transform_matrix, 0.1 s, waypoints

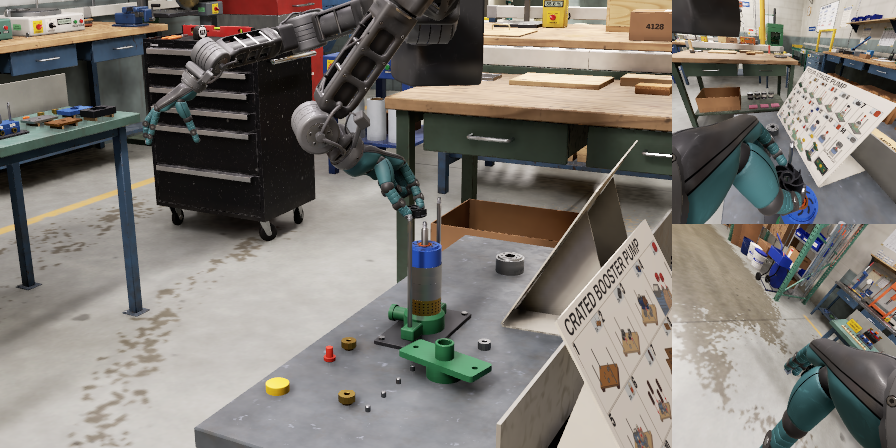R 612 -173 208, 0 0 -100, 100 0 0, 96, tips 15 -12 123, 21 106 124, 4 106 125, -13 107 122. L 101 536 224, -51 31 -80, 53 85 -1, 25, tips 16 -17 124, 15 -70 125, 7 -45 63, -10 -43 56. Base. Camera 277 2028 663, -3 -95 -30, -100 4 -2
right matrix: -0.001 1.000 0.000 0.612 1.000 0.001 0.001 -0.173 0.001 0.000 -1.000 0.208; gripper: 0.096; thumb: 0.015 -0.012 0.123; index: 0.021 0.106 0.124; middle: 0.004 0.106 0.125; ring: -0.013 0.107 0.122
left matrix: -0.678 0.531 -0.508 0.101 0.429 0.847 0.314 0.536 0.597 -0.005 -0.802 0.224; gripper: 0.025; thumb: 0.016 -0.017 0.124; index: 0.015 -0.070 0.125; middle: 0.007 -0.045 0.063; ring: -0.010 -0.043 0.056
base: 0.000 0.000 0.000

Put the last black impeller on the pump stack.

right matrix: -0.001 1.000 -0.001 0.612 1.000 0.001 0.000 -0.174 0.000 -0.001 -1.000 0.208
left matrix: -0.675 0.536 -0.507 0.087 0.428 0.844 0.322 0.553 0.600 0.000 -0.800 0.223; gripper: 0.011; thumb: 0.016 -0.025 0.123; index: 0.016 -0.063 0.124; ring: -0.010 -0.043 0.057
